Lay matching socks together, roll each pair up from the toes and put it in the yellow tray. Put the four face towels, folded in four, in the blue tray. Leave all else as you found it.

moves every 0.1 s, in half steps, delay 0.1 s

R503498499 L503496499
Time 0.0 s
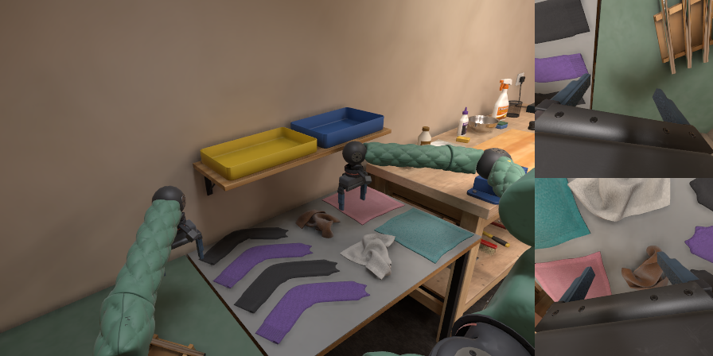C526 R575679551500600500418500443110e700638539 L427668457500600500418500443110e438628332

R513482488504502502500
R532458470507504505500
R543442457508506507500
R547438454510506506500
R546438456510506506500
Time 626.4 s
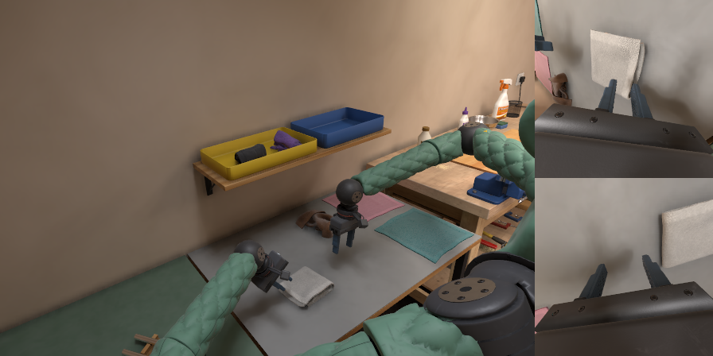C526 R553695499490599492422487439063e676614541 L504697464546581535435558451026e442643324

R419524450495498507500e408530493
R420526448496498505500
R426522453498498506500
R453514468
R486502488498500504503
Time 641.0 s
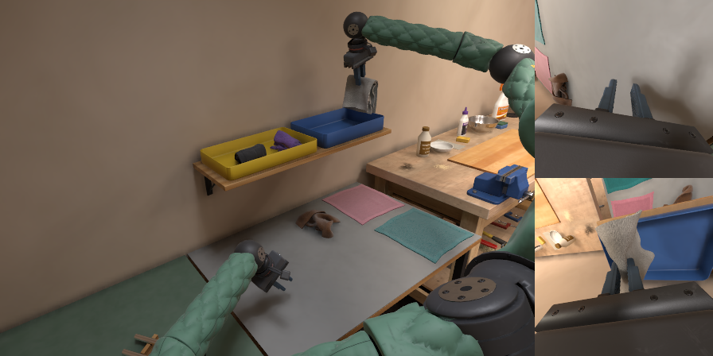C526 R588570595517596521421526445013e689548527 L504697464546581535435558451026e442643324

hold
hold
hold
hold
hold
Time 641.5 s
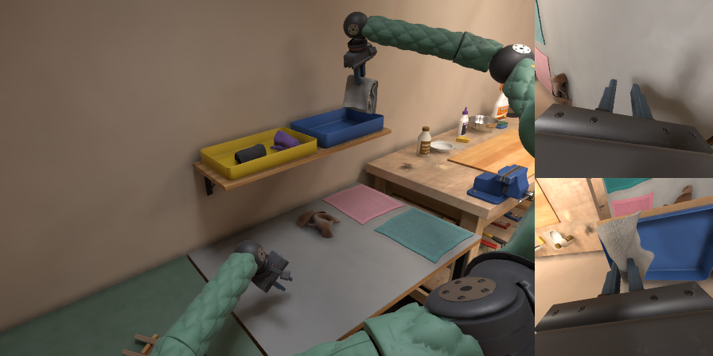C526 R588570595517596521421526445013e689548527 L504697465546581535435558451026e442643324

hold
R475504509490500509500
R448510522482502518500
R431516530476502521500
R431514530478500523500
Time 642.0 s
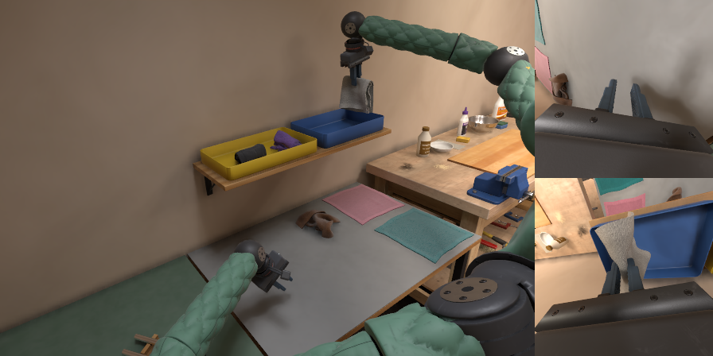C526 R583571597511598514419517444013e683551528 L504697464546582535435558451026e442643324

R433512527478500523500e410530513
R442512522479500524500e416530511
R461522510481500525506e447540513
R483536500481500527500e484552519
R500540496481500527500e507554520
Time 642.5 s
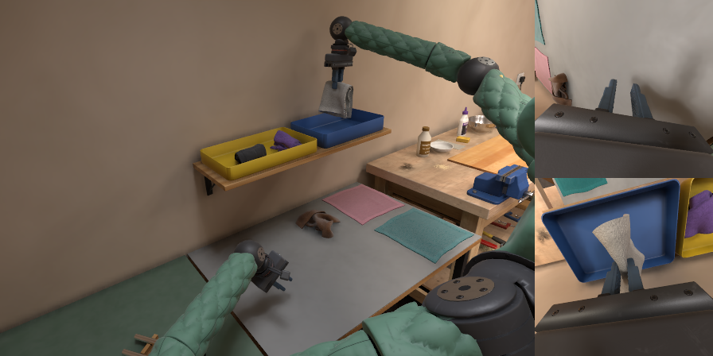C526 R566576604491599494418489443013e668558532 L504697464546581535435558451026e442643324

R500542496482500529500
R498542495482500529500
R498540495481500525500
R503534499485500520500
R509526504489500517500
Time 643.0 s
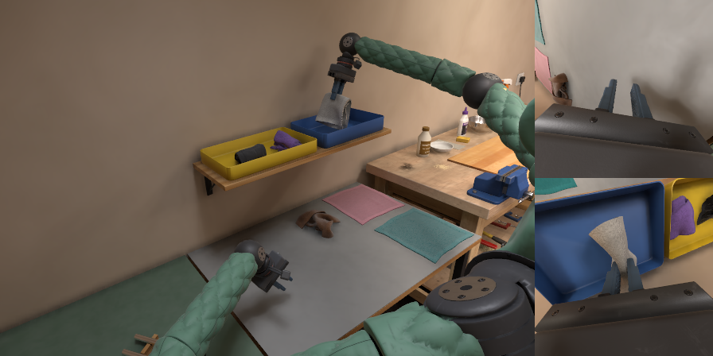C526 R565588603468592478425461447013e677571536 L504697465546582535435558451026e442642324

R516520504490500515500
R517522507490500513500
R517524507490500513500e498530506
R514524508490500513500
R518516509493500512500
